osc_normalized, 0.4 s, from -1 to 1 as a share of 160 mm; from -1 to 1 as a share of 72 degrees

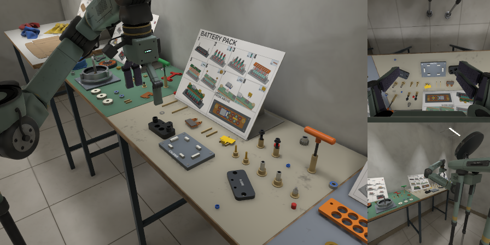R 557 -119 251, -1 -1 -100, -7 100 -1, 120. Base. Camera 332 -761 572, 39 76 -52, 88 -48 -5

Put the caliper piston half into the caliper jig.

[0.126, 0.621, 0.000, 0.001, -0.001, 0.022, -1.00, 0.000, 0.000, 0.000]
